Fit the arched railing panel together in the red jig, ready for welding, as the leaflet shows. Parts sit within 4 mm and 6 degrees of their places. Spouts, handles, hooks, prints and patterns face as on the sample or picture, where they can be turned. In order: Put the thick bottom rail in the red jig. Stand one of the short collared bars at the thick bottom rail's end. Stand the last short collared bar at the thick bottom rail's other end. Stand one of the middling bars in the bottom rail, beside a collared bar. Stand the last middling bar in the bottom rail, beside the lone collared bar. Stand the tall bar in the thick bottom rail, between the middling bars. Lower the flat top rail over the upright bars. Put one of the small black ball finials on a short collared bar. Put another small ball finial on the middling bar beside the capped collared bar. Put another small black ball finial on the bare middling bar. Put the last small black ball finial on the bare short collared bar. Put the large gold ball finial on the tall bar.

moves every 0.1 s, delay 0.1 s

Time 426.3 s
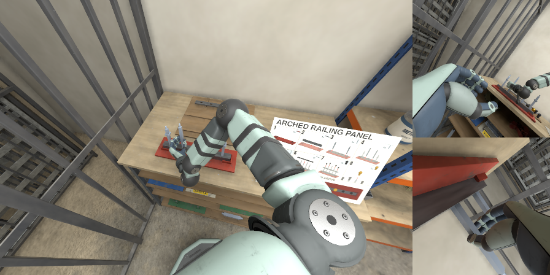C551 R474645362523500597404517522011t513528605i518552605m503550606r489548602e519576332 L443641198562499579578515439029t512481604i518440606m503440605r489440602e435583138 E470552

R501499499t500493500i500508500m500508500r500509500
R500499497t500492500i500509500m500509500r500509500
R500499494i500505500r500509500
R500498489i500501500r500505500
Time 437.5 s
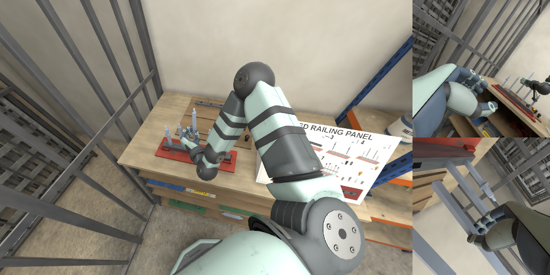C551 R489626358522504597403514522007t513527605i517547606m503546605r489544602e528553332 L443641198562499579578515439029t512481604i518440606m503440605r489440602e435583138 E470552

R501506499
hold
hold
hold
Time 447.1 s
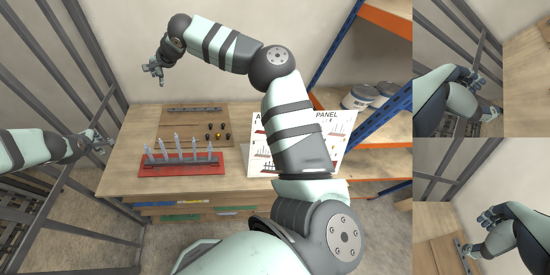C551 R455584390482598509446483582046t512510605i517568605m503569605r490569602e534541328 L406617334500598520555517418046t512490604i518431606m503432605r489431602e428522253 E470552

B533525423
B532524423
B532523426
B530523430
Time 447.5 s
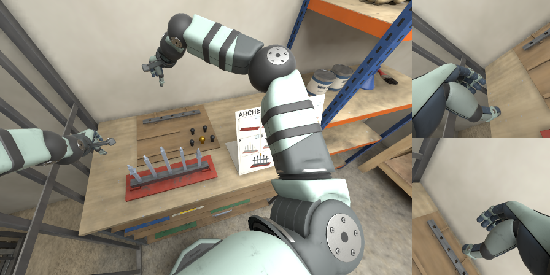C551 R456584390482598509446483582046t512510605i517568605m503569605r490569602e534541328 L406617334500598520555517418046t512490605i518431606m503432605r489431602e429522252 E470552

B528521434
B525519441
B522517449
B518514457
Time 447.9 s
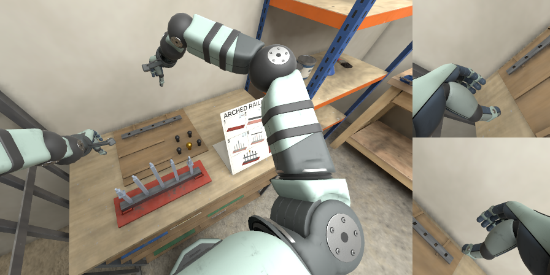C551 R456584390482598509446483582046t512510605i517568605m503569605r490569602e535541327 L406617334500598520555517418046t512490605i518431606m503432605r489431602e429521253 E470552

B513511467
B509508478
B505504488
hold
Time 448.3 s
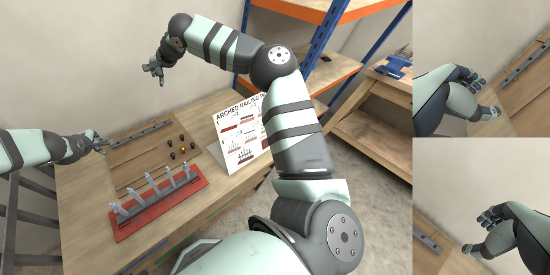C552 R456584389482598509446483582046t512510605i517568605m503569605r490569602e535541327 L407617333500598520555517418046t512490605i518431606m503432605r489431602e428521254 E470552

hold
hold
hold
hold
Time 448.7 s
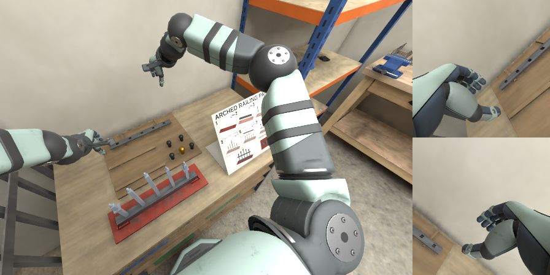C551 R455584390482598509446483582046t512510605i517568605m503569605r490569602e535541328 L406617334499598520555517418046t512490605i518431606m503432605r489431602e427521255 E470552

hold
R500503498e497505500 L500503499e499506502
R501510498e497512500 L501510498e499513502
R501517498e497519500 L501517498e499520502
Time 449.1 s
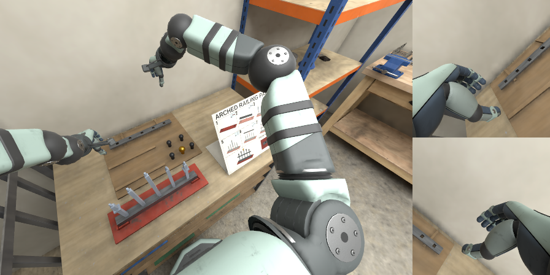C551 R455585390482598509446483582046t512510605i517568605m503569605r490569602e535541328 L406617334499598520555517418046t512490605i518431606m503432605r489431602e427521255 E470551

R501522499e498523501 L500523499e499524503
R500524499e498524501 L500524499e499525504
R500523498e498523501 L500522499e499524503
R500519498e497522500 L500519499e499522502
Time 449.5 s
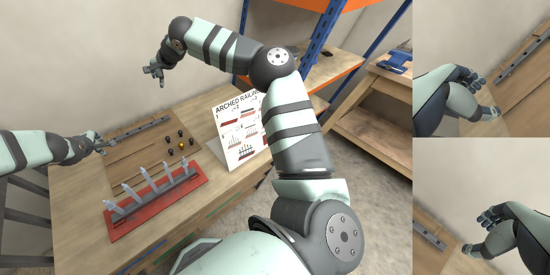C551 R455586390482598509446483582046t512510605i517568605m503569605r490569602e535541328 L406619334500598520555517418046t512490605i518431606m503432605r489431602e427521256 E470552

R501517498e497520500 L500517498e499521501
R501518498e497520500 L500518498e499521501
R500519498e497521500 L500519499e499522502
R500518499e496521500 L500519499e499522502
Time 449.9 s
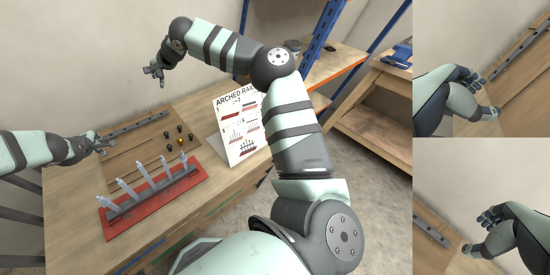C551 R455586390482598509446483582046t512510605i517568605m503569605r490569602e535541328 L406619334500598520555517418046t512490604i518431606m503432605r489431602e427521256 E470552

R500518499e496520500 L500518499e500521501
R500514498e496519499 L500514499e500519499
R500507498e496513499 L501507499e500513498
hold
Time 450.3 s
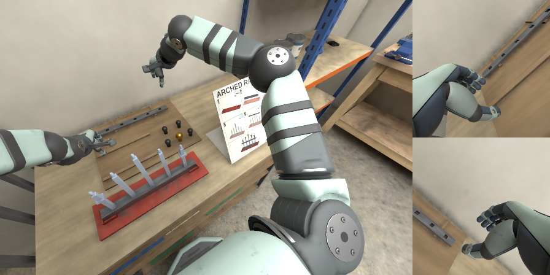C551 R455585390482598509446483582046t512510605i517568605m503569605r490569602e535541328 L406617334499598520555517418046t512490605i518431606m503432605r489431602e427521256 E470552

R501498498
hold
L500500499
hold
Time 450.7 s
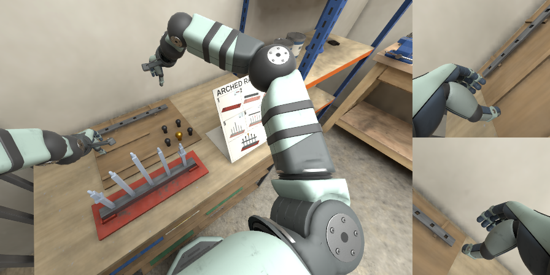C551 R455584390482598509446483582046t512510605i517568605m503569605r490569602e535541328 L406617334499598520555517418046t512490604i518431606m503432605r489431602e427521255 E470552

B501497503
B504490510
R501500499 B506486515
B504490510
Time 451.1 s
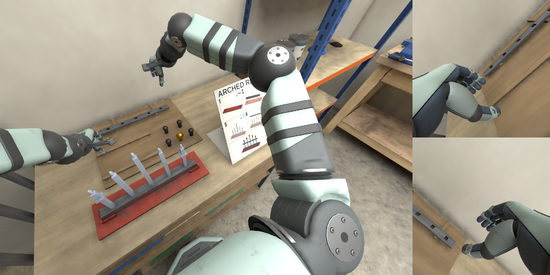C551 R455584390482598509446483582046t512510605i517568605m503569605r490569602e535541328 L406617334500598520555517418046t512490605i518431606m503432605r489431602e427522256 E470552

hold
hold
hold
hold
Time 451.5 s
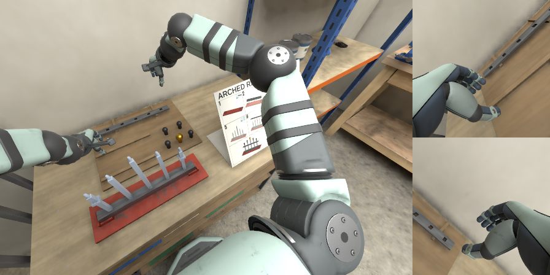C551 R455584390482598509446483582046t512510605i517568605m503569605r490569602e535541327 L406617333499598520555517418046t512490604i518431606m503432605r489431602e427521255 E470552

hold
hold
hold
hold
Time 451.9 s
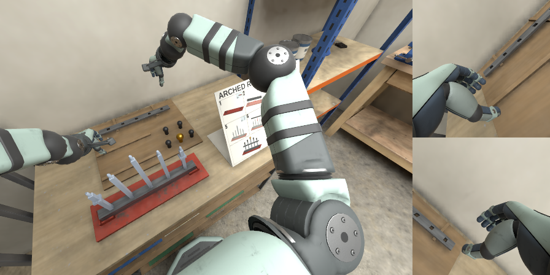C551 R455584390482598509446483582046t512510605i517568605m503569605r490569602e535541328 L406617334500598520555517418046t512490605i518431606m503432605r489431602e427522255 E470552

hold
R499504501500501499500 L499498504499500500500
R497511505500502498500 L498496512498500499500
R494519510500503497500 L495495523497500499500
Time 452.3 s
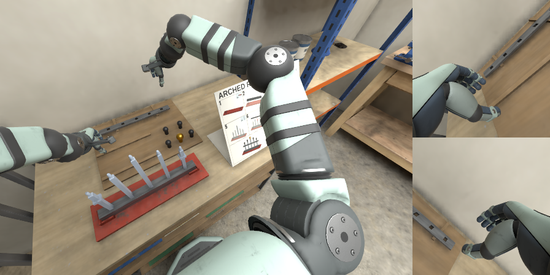C551 R455586391483598509447483583046t512510605i517568605m503569605r490569602e534542328 L406616336500598519555516418046t512490605i518431606m503432605r489431602e427522256 E470552

R492526514501505496500 L491495531496501499500
R491534516501506496500 L487497537496501499500
R490539517502505497500 L483499541497501500500
R489540517 L479503540500501502500
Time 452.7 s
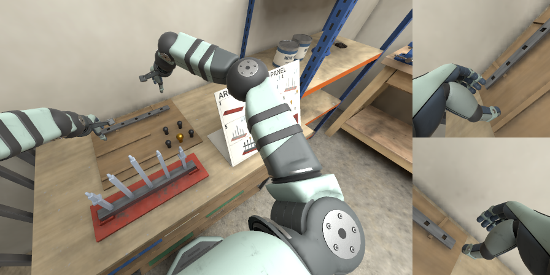C551 R452599398489599511452486587046t512510605i517568605m503569605r490569602e524547328 L402615350501599513554510416046t512490604i518431606m503432605r489431602e428529262 E470552

R491540516502499501500 L476507537502501503500
R493537513502497502500 L476510530504500504500
R495531509502497502500 L479511523505500504500
R497521505501497501500 L485509515504500503500
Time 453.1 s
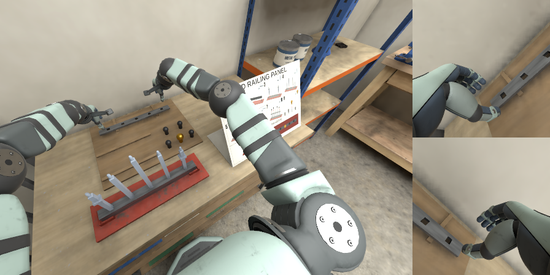C552 R447616405488598513450483585046t512510605i517568605m503569605r490569602e514560327 L392619366497599515552514416046t512490605i518431606m503432605r489431602e426546271 E470552

R499513502501498501500 L490506508503500502500
R500506499 L495502502
R502501498500500500500
hold
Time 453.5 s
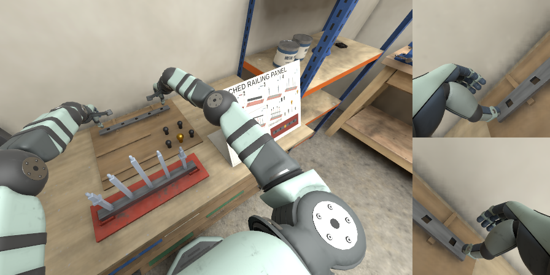C551 R446621407487598513449482584046t512510605i517568605m503569605r490569602e511567327 L388622370495598518552518416046t512490605i518431606m503432605r489431602e425556274 E470552

hold
hold
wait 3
L501499497
hold
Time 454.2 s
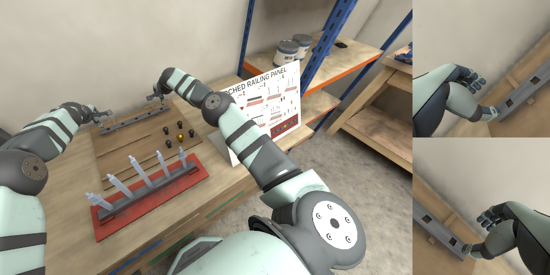C551 R446621407487598513448482584046t512510605i517568605m503569605r490569602e510567326 L388622370495598518552518416046t512490605i518431606m503432605r489431602e425556274 E470552

hold
R503503497 L501503498
R503508497 L501508498
R502514497 L501514499
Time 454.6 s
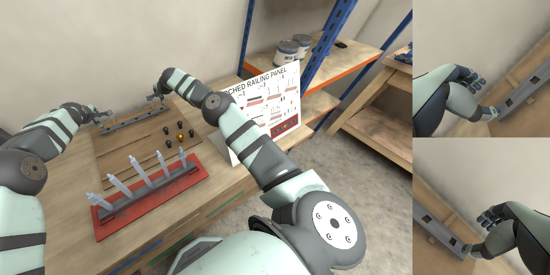C551 R446622407487598513449482584046t512510605i517568605m503569605r490569602e510567326 L388622370495598518552518416046t512490604i518431606m503432605r489431602e425556274 E470552

R502518497 L500518499
R502521496500499501500 L500521498
R503521496 L501520498
R503517497 L501516498
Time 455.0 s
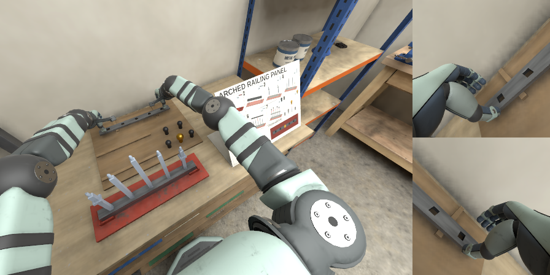C551 R447630407486598513448482583046t512510605i517568605m503569605r490569602e511572327 L388630370495598518552518416046t512490604i518431606m503432605r489431602e424562275 E470552

R502512497t500503500i500498500m500498500r500498500 L501512497t500498500i500502500m500502500r500502500
R501507496t500506500i500495500m500495500r500495500 L501507497t500494500i500505500m500505500r500505500
R502503496 L501503497
Rt500505500i500495500m500495500r500495500 L501500498t500495500i500505500m500505500r500505500
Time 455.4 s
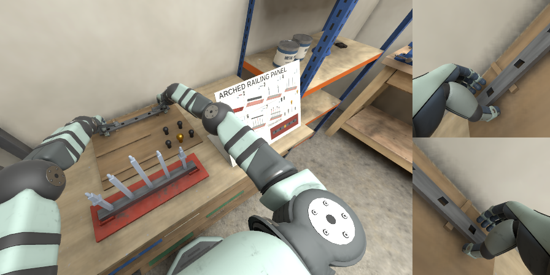C551 R447636407486598513448482583042t512512605i517567605m503567605r490567602e510576326 L388636370495598518552518416042t512489605i518433606m503433605r489433602e424567276 E470552

Rt500504500i500495500m500495500r500495500 Lt500496500i500506500m500505500r500505500
Rt500504500i500495500m500495500r500495500 Lt500496500i500506500m500505500r500506500
Rt500504500i500495500m500495500r500495500 Lt500496500i500506500m500505500r500506500
Rt500504500i500495500m500495500r500495500 Lt500496500i500506500m500505500r500506500
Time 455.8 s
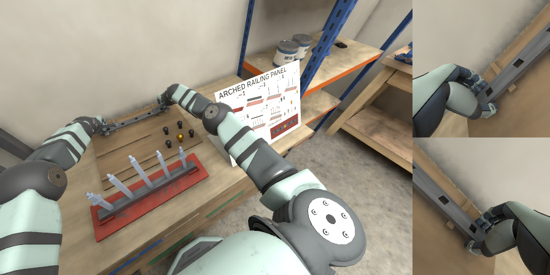C551 R447636407486598513448482583030t512517605i517560605m503560605r490561602e510576326 L388637370495598518552518416030t513483605i518440606m503440605r489439602e424567276 E470552

Rt500500499i500499500m500497500r500497500 Lt500501500i500501500m500506500r500501500
Rt501508498i500496499m500498499 Lt501492498i500504498m500502499r500502499
Rt501516496i500493498m500497498r500497499 Lt501484496i499508497m501502498r500503499
Rt502522494i500490497m501496498 Lt502477494i499511497m501503498
Rr500496499 Lt502479494m500504498
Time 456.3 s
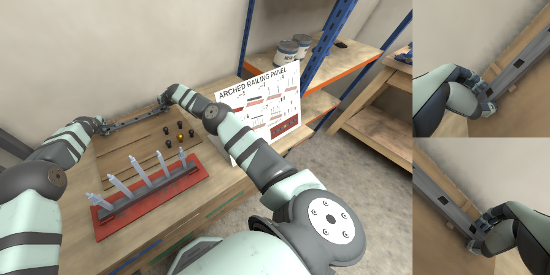C551 R447637407486598513448482583026t512519604i517557605m503558605r490558603e510576326 L388637370495598518552518416026t513482604i518443605m503443605r489443602e424567276 E470552

Ri500490497m500494498 Li500511497m500505498r501504499
Ri500489497
R501497497 L500497498
R502495497 L501495497
R502489496501501500500 L501490497
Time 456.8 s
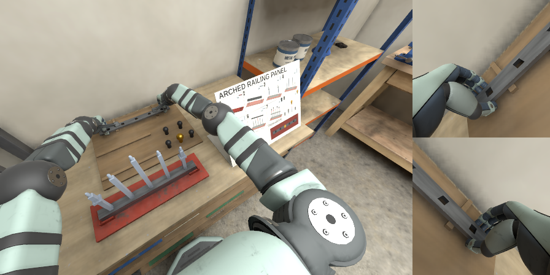C552 R447636407486598513448482583025t513519604i518557605m503558605r490558602e510576326 L388637370495598518551518416025t513481604i518443605m503443605r490442602e424567276 E470552

R503480495501501499500 L502484497501500499500
R505472492502502498500 L503478496502501497500
R509465488502503497500e513476506 L505473494502502496500
R512458485502503496500 L508471492502503496500
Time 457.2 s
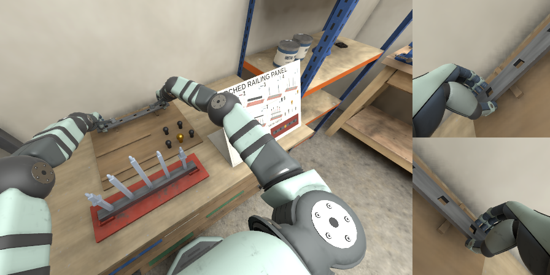C552 R448628405489598515449482584025t512519604i518557605m503557605r490558602e514569328 L389630369498598520551518416025t513481604i518443605m503443605r490443602e424561274 E470552

R517456482502504495500 L513470492503504496500
R521457479502505495500 L516469491503505496500
R524458478502505496500 L520468489502505496500
R527461477502505498500 L523468488502505497500
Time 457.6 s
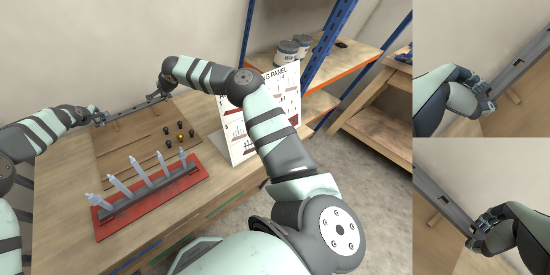C552 R456610398497598519453482587025t512519604i518557605m503557605r490558602e524554330 L395617366506597523546518413025t513481604i518443605m503443605r490443602e422548270 E470552

R530464476501505499500 L526468488501505498500
R532468476500505500500 L527468487500505500500
R532470476500505501500 L528467486500505501500
R532472476499505502500e529488496 L528466486499504502500
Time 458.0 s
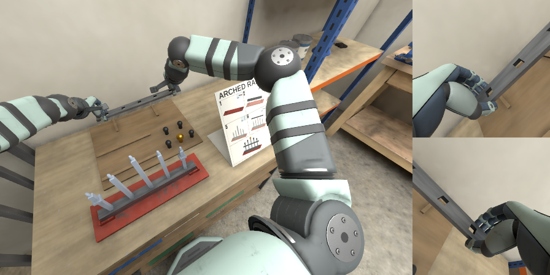C552 R469595388499598521460481589025t512519604i518557605m503557605r490557602e538542328 L406604361509597524540518410025t513481604i518443605m503443605r490443602e424533264 E470552

R532473476498505503500 L528465485498504503500
R530473477497504503500 L526464486498504503500
R527473477497504504500e524482486 L523463486498504503500
R522475479496504504500e520479483 L519464487497504504500
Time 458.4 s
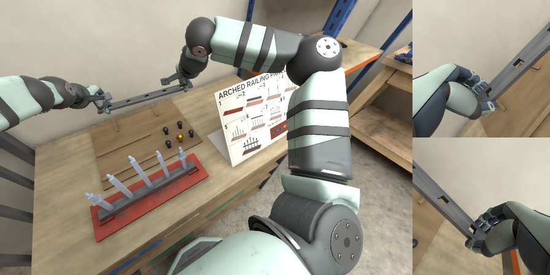C552 R483584378496598518466481592025t512519604i518557605m503557605r490557602e552537325 L417589356506598521533518407025t513481604i518444605m503443605r490443602e431521256 E470552

R517477481496504503500e514482485 L515466489496504504500
R512481485497503503500e509486488 L509472492497503503500
R506487490497502502500e505490491 L505480494498502502500
R502492494498501501500e500494495 L502488496
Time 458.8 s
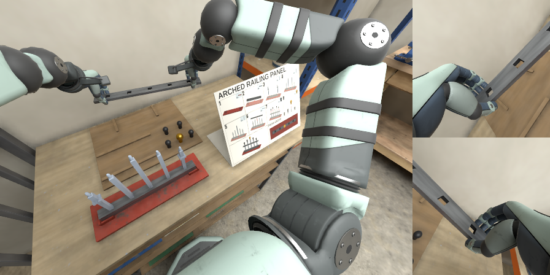C551 R489575372491599514472484595025t512519604i518557605m503557605r490557602e561528319 L422576352502599516527515405025t513481604i518443605m503443605r490443602e438514251 E470552

R500495497 L500494498
Ri499490497m501495499
hold
hold
hold
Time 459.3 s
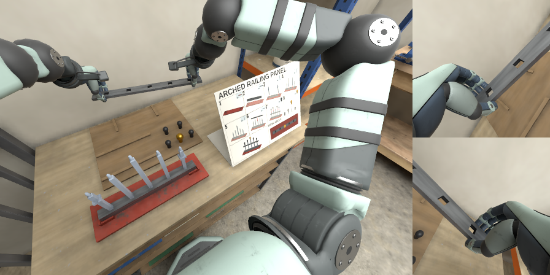C551 R490574371491599513473485595025t512519604i517557605m504557605r490557602e562527317 L423574352501599515527514405025t513481604i518443605m503443605r490443602e439513250 E470552

hold
R499498497 L499498497
hold
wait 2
L500498498 B499500501
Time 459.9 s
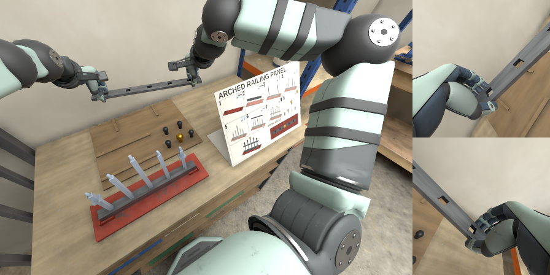C551 R490574371491599513473485595025t512519604i517557605m504557605r490557602e562527317 L423574352501599515527514405025t513481604i518443605m503443605r490443602e439513250 E470552

B490499508
B476498519
B464497529
B462497531
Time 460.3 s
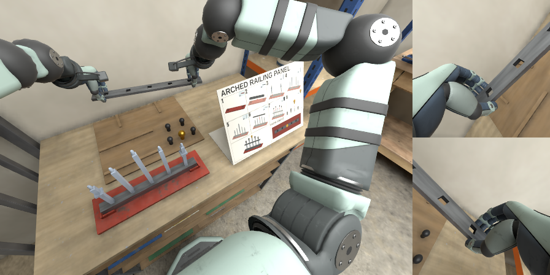C552 R490574370491599512473486595025t512519604i517557605m504557605r490557602e563526315 L423575351501599515527514405025t513481604i518443605m503443605r490443602e439512249 E470551

B470498524
B486499511
B498499502
B501500500
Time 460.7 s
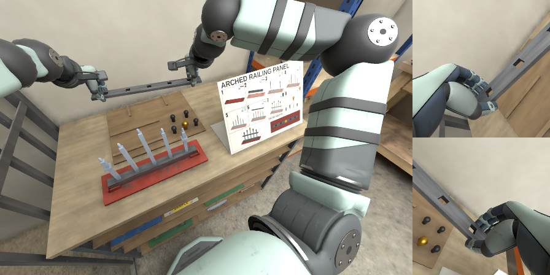C551 R489572372491599514473484595025t512519604i517557605m504557605r490557602e560527321 L422573353501599516527515405025t513481604i518444605m503443605r490443602e437513254 E470552

B500500501
B498500502
B495500503
B494500504
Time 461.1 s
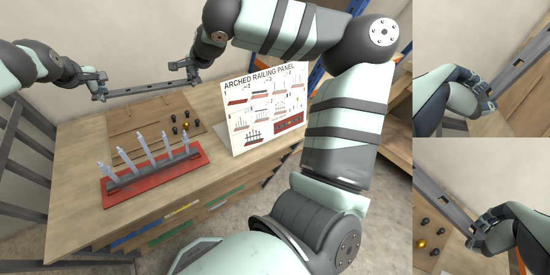C552 R490574370491599513473485595025t512519604i517557605m504557605r490557602e562527316 L423574351501599515527514405025t513481604i518443605m503443605r490443602e439513249 E470551

B494499505
Rr501495498 B494499505
B493499506
B492500506
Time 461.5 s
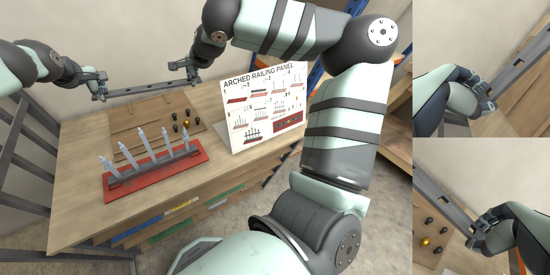C552 R490574371491599513473485595025t512519604i517557605m504557605r490557602e561527317 L423574352501599515527514405025t513481604i518443605m503443605r490443602e439513250 E470552

Rr500497499 B491500507
Lm500504499r500504499 B491500507
B491499508
B490499508
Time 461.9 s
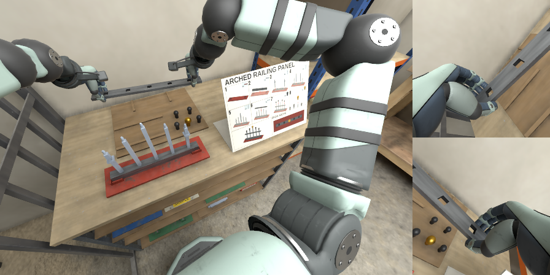C551 R490573371491599513473485595025t513519604i517557605m504557605r490557602e562527318 L423573352501599516527515405025t513481604i518443605m503443605r490443602e438513250 E470552

B490499508
B490499508
B490499508
B489499509
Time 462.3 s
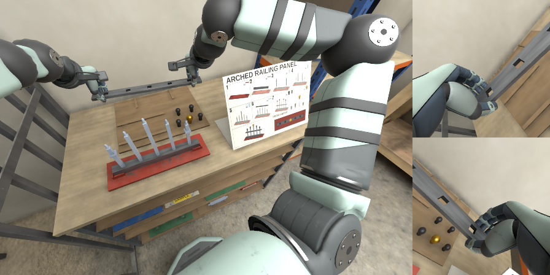C552 R490574371491599513473485595025t513519604i517557605m504557605r490557602e561527317 L423574352501599515527514405025t513481604i518443605m503443605r489443602e439513250 E470552

B489500509
B490500508
B490499508
B490499508
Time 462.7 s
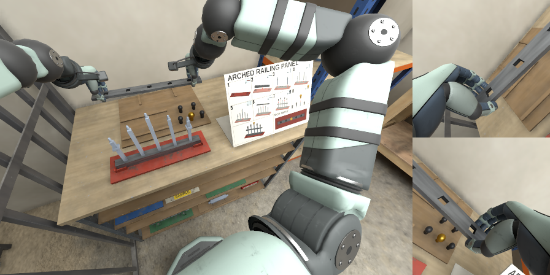C551 R490573371491599513473485595025t513519604i517557605m504557605r490557602e561527317 L423574352501599515527515405025t513481604i518443605m503443605r489443602e438513250 E470552

B490499508
B491499508
B492499507
B492500506
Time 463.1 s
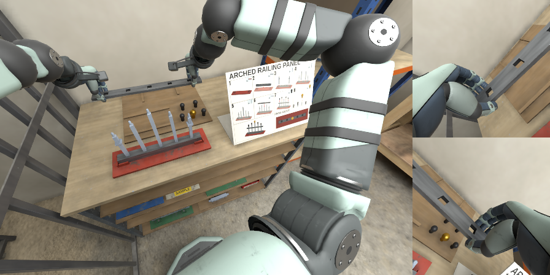C551 R490574371491599513473485595025t513519604i517557605m504557605r490557602e561527317 L423574352501599515527514405025t513481604i518443605m503443605r489443602e438513250 E470552

B492500506
B493500506
B494499505
B494499505
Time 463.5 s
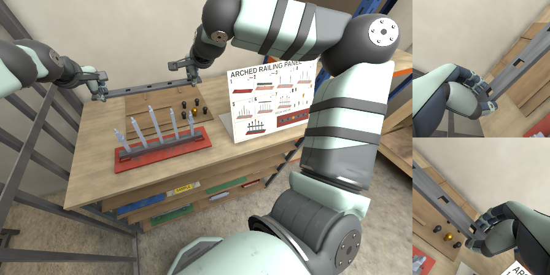C551 R490574371491599513473485595025t513519604i517557605m504557605r490557602e561527317 L423574352501599515527514405025t513481604i518443605m503443605r489443602e439513250 E470552

B495500504
B496500503
B497500502
B498500502
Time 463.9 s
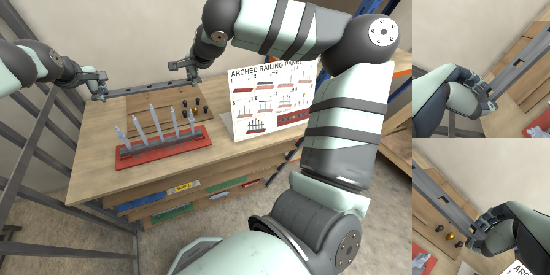C551 R490574371491599513473485595025t513519604i517557605m504557605r490557602e561527317 L423574352501599515527514405025t513481604i518443605m503443605r489443602e439513250 E470552

hold
hold
hold
hold
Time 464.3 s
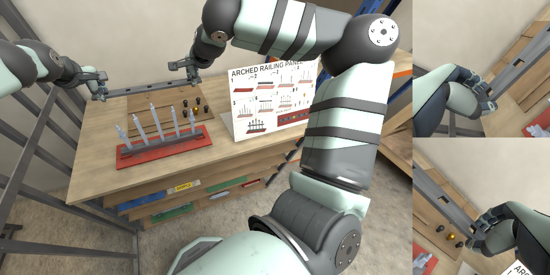C551 R490574371491599513473485595025t513519604i517557605m504557605r490557602e561527317 L423574352501599515527514405025t513481604i518443605m503443605r489443602e439513250 E470552

hold
hold
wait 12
R499499494500499500500 L500499492500499500500
R499500490e501497497 L500499485500498500500
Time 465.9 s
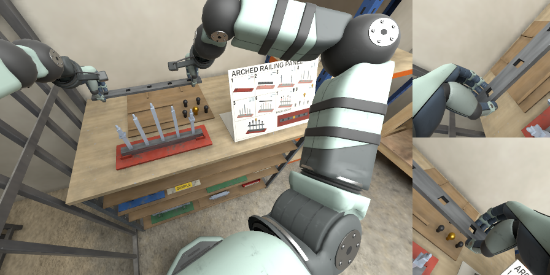C551 R490574371491599513473485595025t513519604i517557605m504557605r490557602e562527317 L423574352501599515527514405025t513481604i518443605m503443605r489443602e439513250 E470552

R499500486501498501500e503494494 L500500480501498500500
R499501483501498500500 L501501478500498501500
R501502484500499500500 L501501481500498500500
R501502488499499500500 L501502486
